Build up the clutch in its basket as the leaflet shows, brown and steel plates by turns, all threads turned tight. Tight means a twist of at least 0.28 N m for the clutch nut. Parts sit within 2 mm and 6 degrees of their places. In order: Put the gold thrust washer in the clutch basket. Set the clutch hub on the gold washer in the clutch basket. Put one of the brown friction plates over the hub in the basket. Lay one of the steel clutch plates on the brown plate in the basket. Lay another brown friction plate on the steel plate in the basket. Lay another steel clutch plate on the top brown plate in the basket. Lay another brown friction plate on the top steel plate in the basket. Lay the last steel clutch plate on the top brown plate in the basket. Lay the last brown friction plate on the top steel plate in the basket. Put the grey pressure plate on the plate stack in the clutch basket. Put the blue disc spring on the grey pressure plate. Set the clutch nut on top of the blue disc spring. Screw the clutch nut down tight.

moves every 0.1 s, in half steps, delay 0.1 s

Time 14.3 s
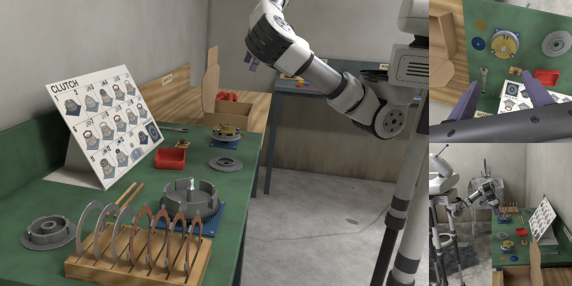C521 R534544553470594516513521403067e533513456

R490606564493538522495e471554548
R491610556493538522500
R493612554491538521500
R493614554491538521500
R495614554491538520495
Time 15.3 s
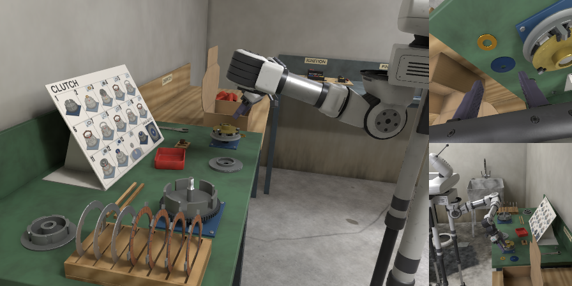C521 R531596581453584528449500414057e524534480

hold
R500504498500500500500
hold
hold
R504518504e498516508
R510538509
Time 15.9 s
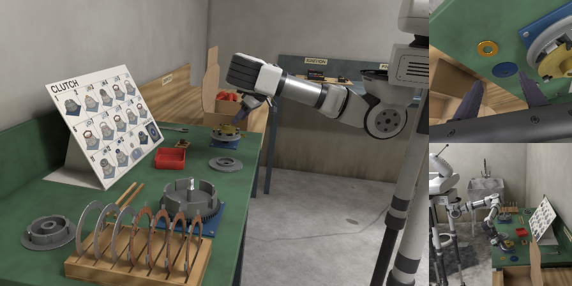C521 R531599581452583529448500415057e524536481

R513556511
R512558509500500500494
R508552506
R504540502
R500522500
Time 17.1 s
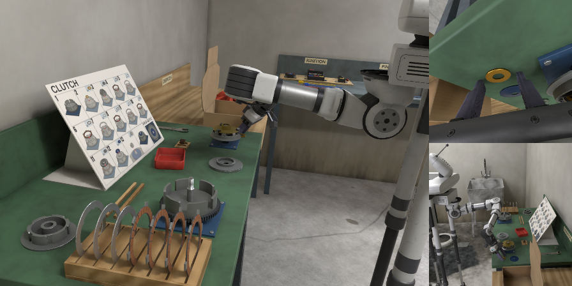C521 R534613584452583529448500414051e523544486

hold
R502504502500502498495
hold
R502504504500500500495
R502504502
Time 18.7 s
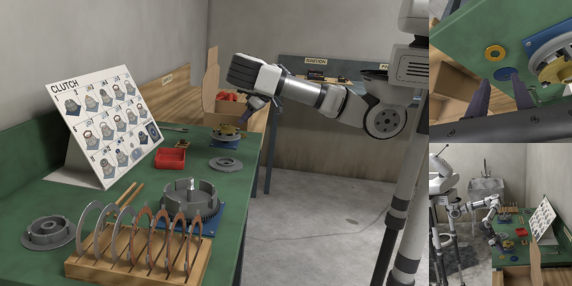C521 R536597579451583525455500411031e524535483

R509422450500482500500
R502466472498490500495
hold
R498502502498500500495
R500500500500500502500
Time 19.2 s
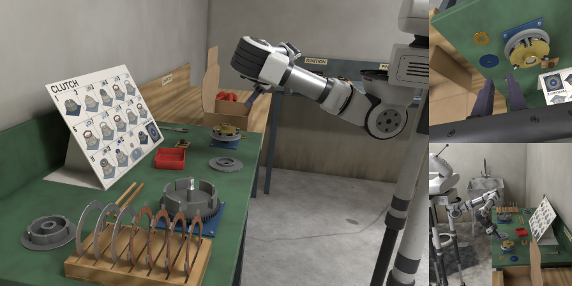C521 R537580570448583518467500406021e526526478

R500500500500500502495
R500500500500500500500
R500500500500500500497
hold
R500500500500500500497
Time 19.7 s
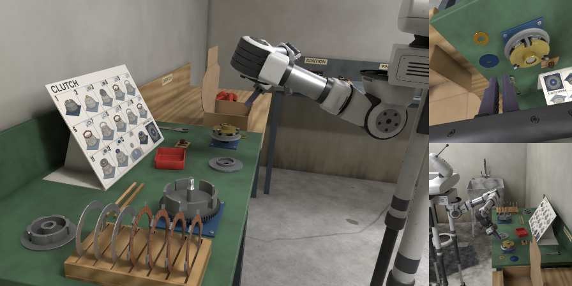C521 R537580570447583518467500406007e526526478

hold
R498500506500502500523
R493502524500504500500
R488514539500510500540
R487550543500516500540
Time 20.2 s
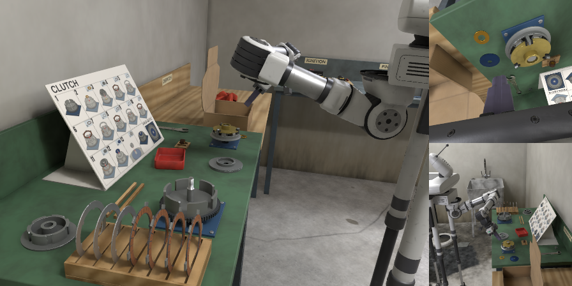C521 R537580572448583519465499406000e526526479

R490584537500522500540
R492604528502522498540
R495600520502520500534
R497580510502514500500
R502552504
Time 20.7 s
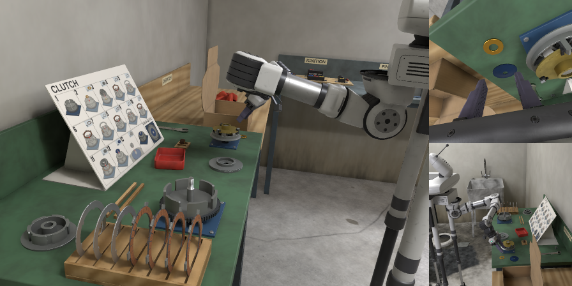C521 R534600580452583527451500413052e524536483

R502524500
hold
hold
R500516500e498516502
R500532500498500500495
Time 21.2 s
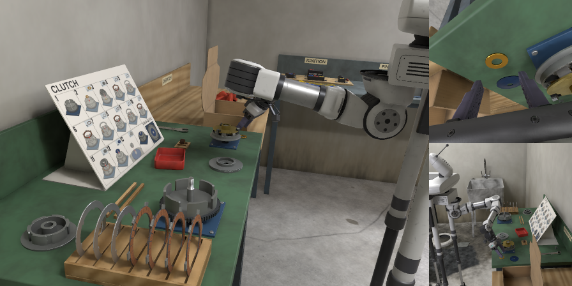C521 R535607581453583529448500415057e523540483

R502540500
R500532500
R502518500
R500508498
hold
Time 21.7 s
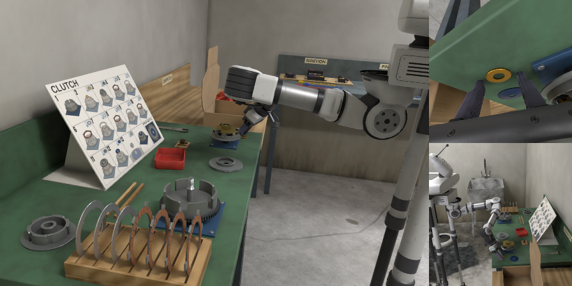C521 R535614581452583529448500415052e523544484

hold
R500504500
hold
hold
R500504500500498498495
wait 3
R502504500500500498495
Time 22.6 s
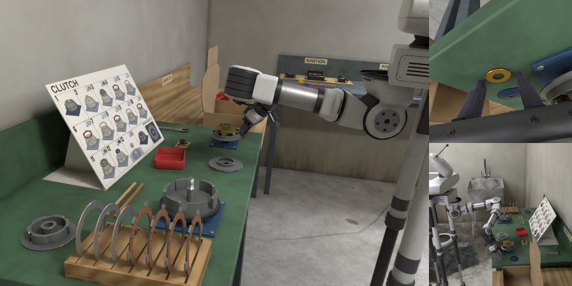C521 R535614581452583528449499414048e523544484

hold
R500504502500502498495
hold
R500504502500500500495
hold
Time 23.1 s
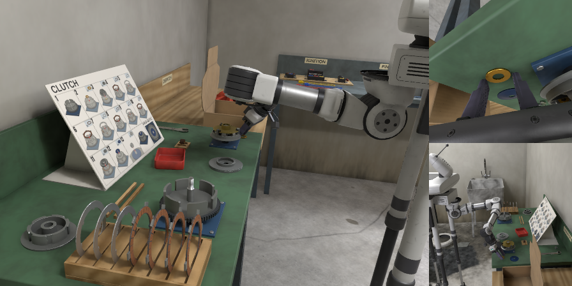C521 R535614581453584528448499415037e523544484

R500504502500500500495
hold
R500492500
R500470498
R503436490500494500500
R511406475500488500500
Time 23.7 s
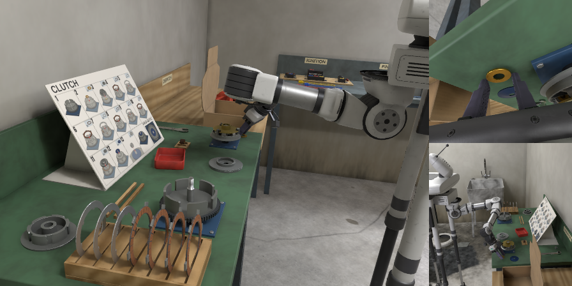C521 R535613581453583528448499414036e523543484

R516388461500482500500e509444479
R517382453500478500500
R513386441500474500500
R508394426500472500500
R499412408498472500500
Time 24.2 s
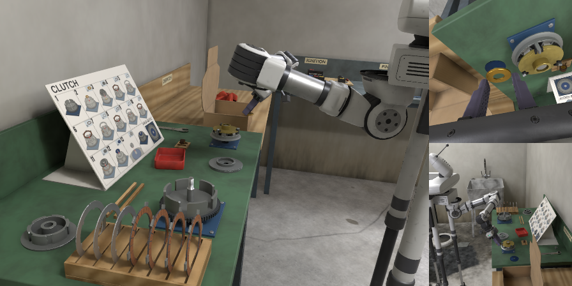C521 R538585571449583521462500407036e525529478

R486436389498470500500
R475462376498472500500e510486396
R468482370500474500500e513504385
R464496370500474500500e517512377
R462500368498474500500e527514375
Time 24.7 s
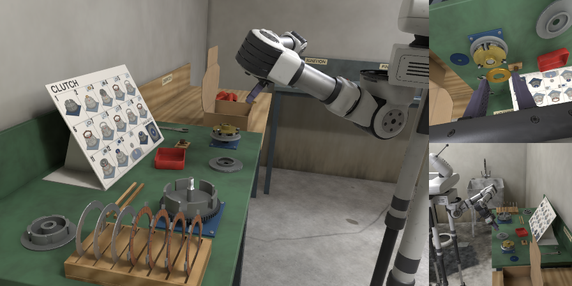C521 R534570544445583509484500401036e529521455

R462500370498474500500e535518376
R464502370498474500500e543522374
R464502370500476500500
R464500370500476500500e581500377
R464500370498476500500e593494383
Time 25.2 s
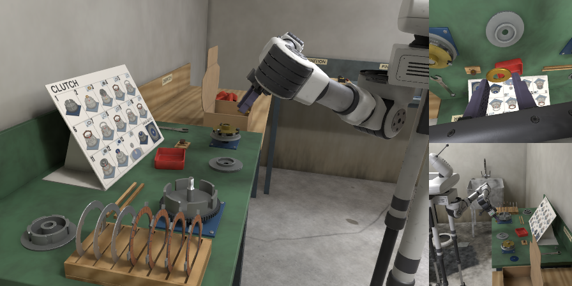C521 R525570512445583497506500400036e538527424

R466498370498476500500
R465500372500476500500
R465500372500476500500
R465500372498476502500e600510430
R465498372498476502500e608492442
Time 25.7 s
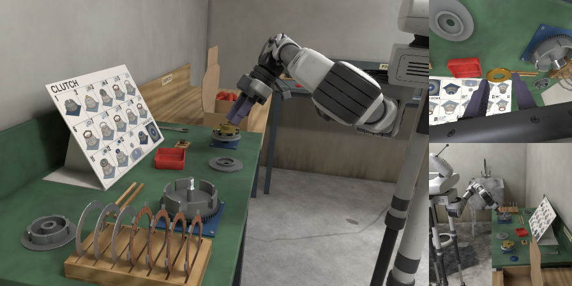C521 R515570479447584486526500403036e562531398

R465498372500474500500
R465498372500476500500
R463504374500476500500
R457510377498474502500
R446528399500474500500
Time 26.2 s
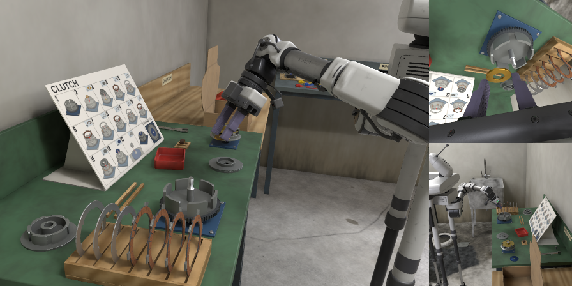C521 R506570447451584475546500411036e585533386

R430550432500476500500
R434564464500482500500
R459558488498490502500
R484540497e484522501
hold
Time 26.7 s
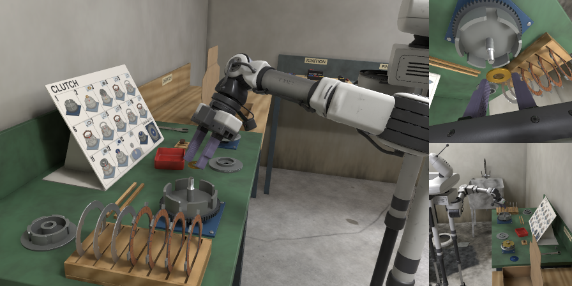C521 R493581430457584467560499420036e582538385

hold
hold
R500500502
hold
R498508504
R492518508502500498500
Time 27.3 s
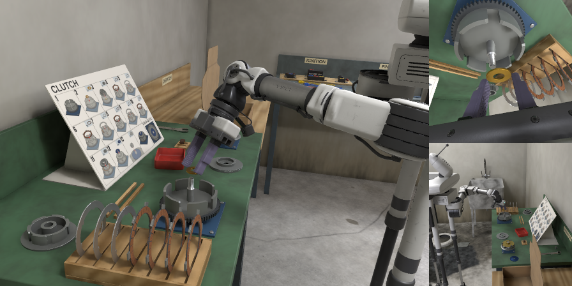C521 R492584431456583466561499421036e582540385

R490530507
R492538506
R496542504
R498538502
R500534500
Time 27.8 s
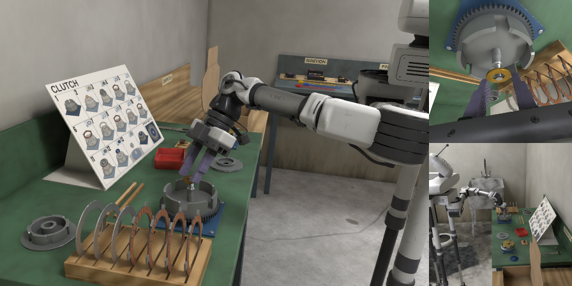C521 R490590432457584467561500421036e579543385

R500530500
R500528500
R500532502
R500532502
R502530502e498520500
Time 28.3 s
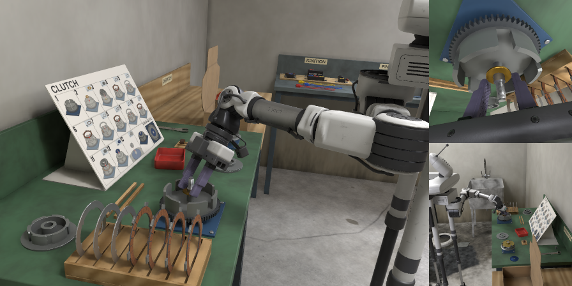C521 R490600432457584466561499421036e579547385

R502522502e498518500
R500512502
hold
hold
R500502502500500498510
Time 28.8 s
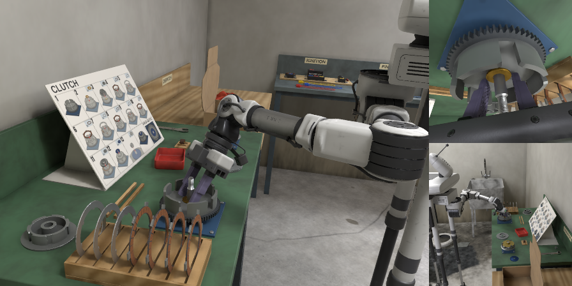C521 R490604432457584466561499421036e578550385

R500502502500500498509
hold
hold
hold
hold
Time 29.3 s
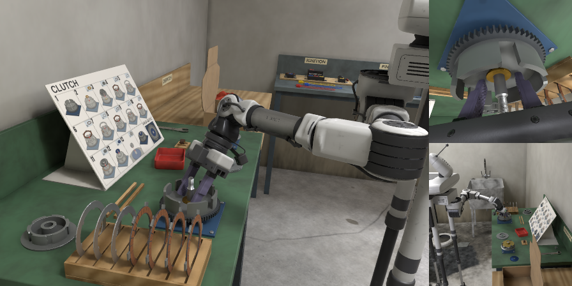C521 R490604432457584466561499421045e578550385

R500500500
R500484500
R502462500
R506434502
R512420509
R511428511
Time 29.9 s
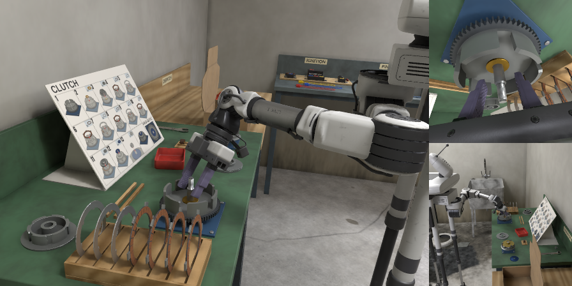C521 R491597432457584466561499421045e579546385

R510448509e502482502
R506474502e502496500
Re500502500
R500500500
hold
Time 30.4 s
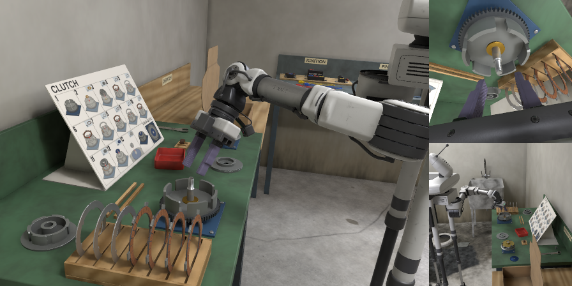C521 R493586434457584466561499421045e580541386

hold
R495482514500506502509
R490462531500512502524
R484452563500522502500
R477456593500528502535
R471472617500534504500
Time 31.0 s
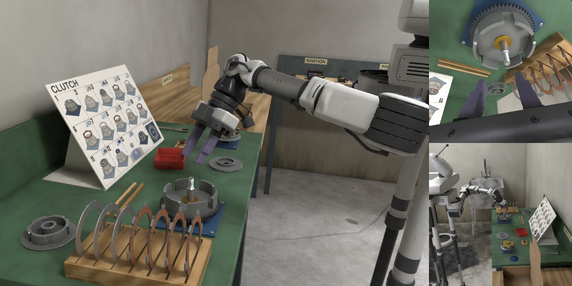C521 R491580440454583470555500416049e577538388

R469486626500534504528
R468498628500532502500
R471500623500530502505
R478500595500524502500e441504543
R486498563500518502500
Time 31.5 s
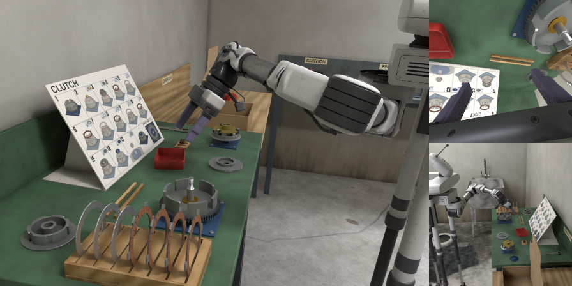C521 R484576471446582483529500404096e558534399

R492500532
hold
hold
hold
R500500500
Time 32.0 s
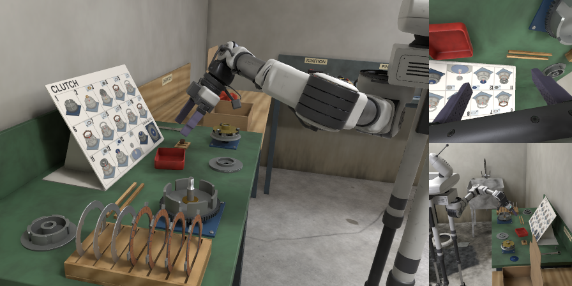C521 R482576479444582488522500402096e553535403

hold
B501497505
B502492515
B503486528
B505480539
B507475549
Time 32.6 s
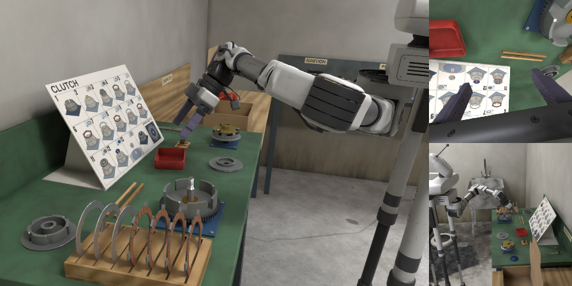C521 R481576474445582485527500404096e555535402

B508470558
B509466566
B510463572
B512461577
B512459581
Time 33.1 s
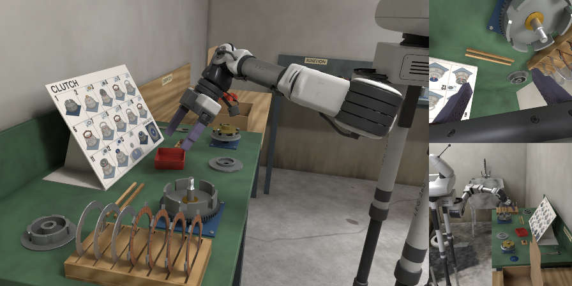C521 R481576449449582473547500412096e568535396

B513458583
B513458583
B512459581
B511461578
B511463573
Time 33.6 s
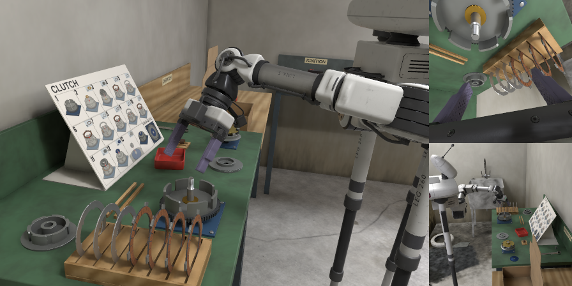C521 R489576418459582460570500429096e587535392

B510467566
B508471557
B506475548
B505480538
B504486527
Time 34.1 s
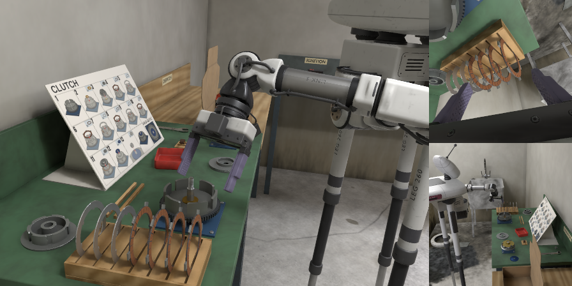C521 R500576398468582452583500445096e602535392

B502493515
hold
hold
hold
hold
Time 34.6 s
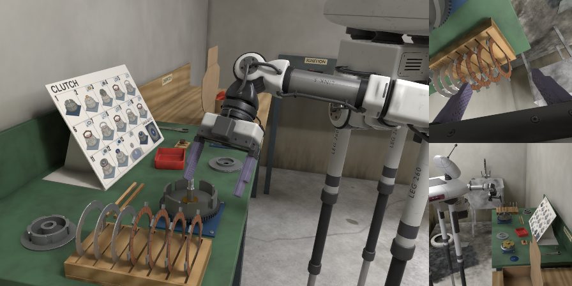C521 R502576394470582451585500448096e606535393

hold
hold
R478500503500502500500
R451500507500504500500
R415500511498506500500
R391500514498508502503
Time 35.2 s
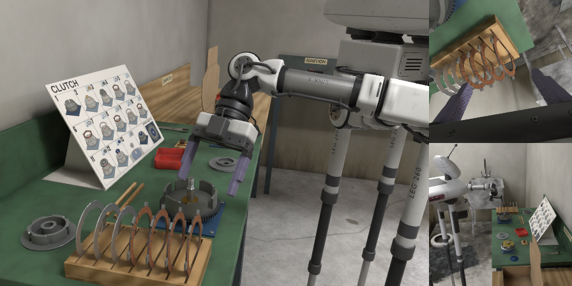C521 R498576395469582452585500447096e602535393

R373498517498510502500
R369498518498512502500e383508517
R369498518498512502500
R369500518498510504500
R369498516498510504500
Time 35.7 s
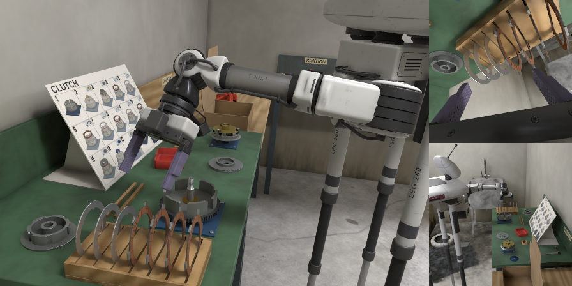C521 R468576399465581453580500440099e574535396

R367500518498512502500
R367502516498512502503
R371512517498512504500
R387540515498512504500
R407574513498512504500
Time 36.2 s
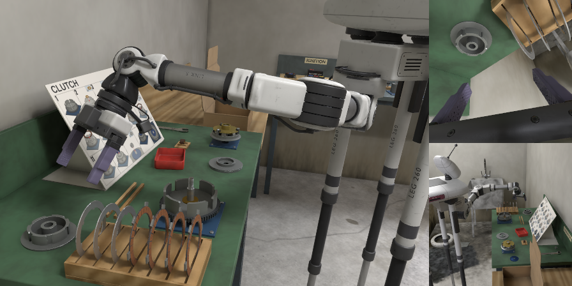C521 R435577404460580455574500433099e547537408

R436602506498512502500e454564525
R460610504498510502500
R482592501498506502500
R494564500498504502500
R498532500500502502500
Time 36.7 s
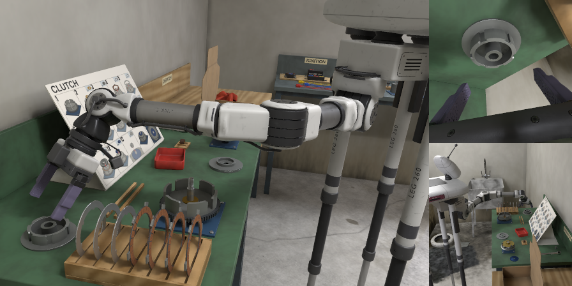C521 R420599406455579458568500427102e536550415

R500512500
hold
hold
hold
R498518502
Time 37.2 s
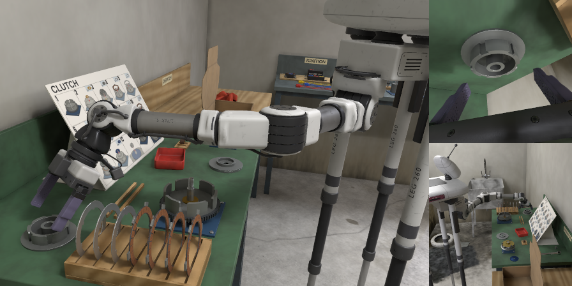C521 R420603406454578458567500426102e537553414

R496536504500500500495
R496546504
R498538502
R500524502
hold
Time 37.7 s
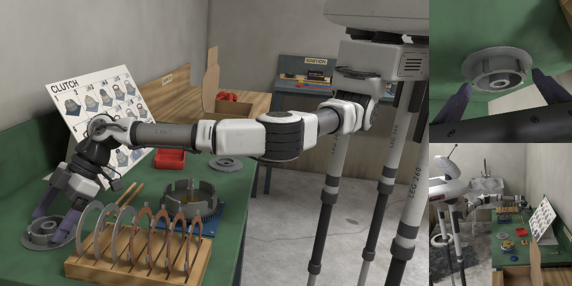C521 R419610407454578458567500426097e536556415

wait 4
R500500500500500500460
R500500500500500500460
R500500500500500500460
hold
hold
R500500500500500500460
R500500500500500500490
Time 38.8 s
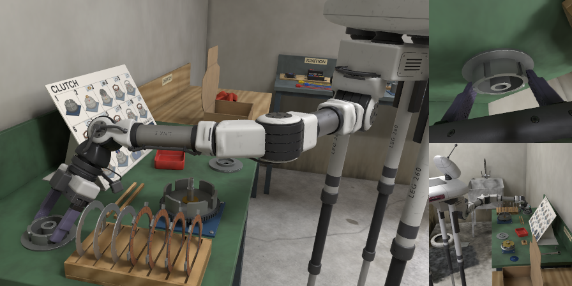C521 R419611407454578458567500426079e536557415

R500500500500500500490
R502488500500500500490
R502468500
R513440513500506500500
R534418534500514500500
R553408551500520500500e552456459
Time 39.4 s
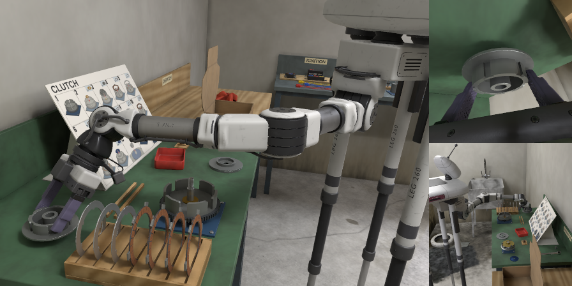C521 R421604409453578459565500424079e537554414

R565406560500524500500
R574414562500526500500
R584426563498526500500
R597444562500526500500
R607462556500526498500
